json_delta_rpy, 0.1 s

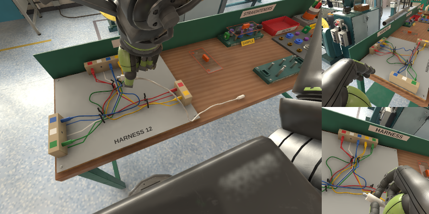R 327 -50 242, -8 26 -96, 92 -35 -17, 0, tips 18 36 106, 19 57 108, 7 45 63, -10 43 56, -22 42 51. L 394 457 257, -34 -51 -79, -77 64 -8, 96, tips 15 12 123, 21 -106 124, 4 -106 125, -13 -107 122, -28 -104 102. Base. Head -23 57. Camera 86 -25 487, 51 -21 -84, -39 -92 0

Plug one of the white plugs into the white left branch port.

{"right": {"position": {"x": 3.6, "y": 14.7, "z": -22.0}, "rotation": {"roll": -0.1, "pitch": -0.4, "yaw": 3.1}}, "left": {"position": {"x": 0.4, "y": 0.2, "z": -0.1}}}
